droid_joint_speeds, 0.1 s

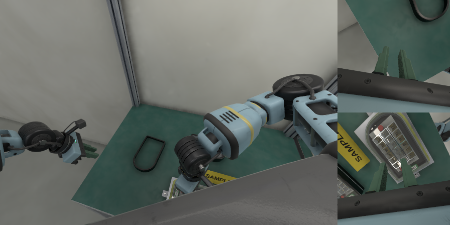R joints 92 34 -112 132 -106 80 -115, 239 -143 113, -12 -10 -99, -59 81 -1, 28. L joints 103 48 -121 102 -85 37 -23, 466 198 119, 14 -40 -91, -95 -33 -1, 20. Torso joints 503. Base. Head -15 46. Camera 110 -21 649, 67 -18 -72, -26 -97 0

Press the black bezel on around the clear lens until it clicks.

[-0.08, 0.09, 0.26, -0.16, 0.16, -0.02, 0.99, 0.75, 0.00, 0.00, 0.00, -0.01, 0.01, 0.00, -0.01, 0.82, 0.000, 0.000, 0.000, 0.00, 0.00, 0.00]
